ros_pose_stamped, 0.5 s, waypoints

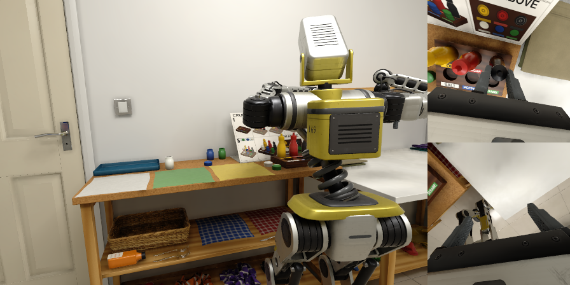R 260 -360 192, 0 0 -100, -26 -97 0, 110. L 499 -138 151, 17 3 -98, 20 -98 0, 30. Base. Camera -730 395 301, 99 -3 -15, -4 -100 -4
right_pose: {position: {x: 0.2597, y: -0.3600, z: 0.1923}, orientation: {x: -0.992, y: 0.129, z: -0.001, w: 0.001}}
right_gripper: {position: 0.1100}
left_pose: {position: {x: 0.4992, y: -0.1378, z: 0.1510}, orientation: {x: -0.991, y: -0.098, z: -0.088, w: 0.007}}
left_gripper: {position: 0.0299}
base: {forward: 0.0000, left: 0.0000, turn_left: 0.000}

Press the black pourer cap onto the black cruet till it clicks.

left_pose: {position: {x: 0.4975, y: -0.1379, z: 0.1484}, orientation: {x: -0.991, y: -0.101, z: -0.088, w: 0.007}}
left_gripper: {position: 0.0200}
